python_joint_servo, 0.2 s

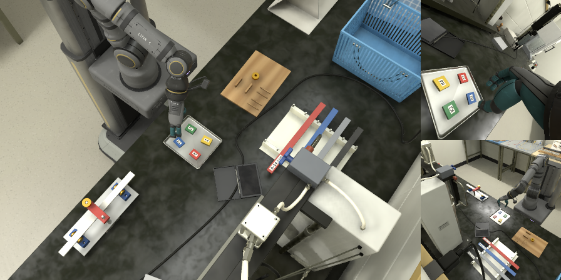R joints -17 -24 -19 139 -51 57 90, 341 -112 56, 1 -1 -100, 42 -91 1, 35, tips 13 15 104, 20 63 105, 5 63 105. Torso joints 518. Base. Camera 726 -457 1222, -23 29 -93, 79 61 0
arm.servo_j([-0.295, -0.421, -0.328, 2.420, -0.887, 0.993, 1.569])
arm.gripper.move(0.035)
arm.move_thumb(0.013, 0.015, 0.104)
arm.move_index(0.020, 0.063, 0.105)
arm.move_middle(0.005, 0.063, 0.105)
torso.move(0.518)
base.move(0.000, 0.000, 0.000)

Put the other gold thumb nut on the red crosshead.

arm.servo_j([-0.411, -0.390, -0.208, 2.428, -0.830, 0.997, 1.609])
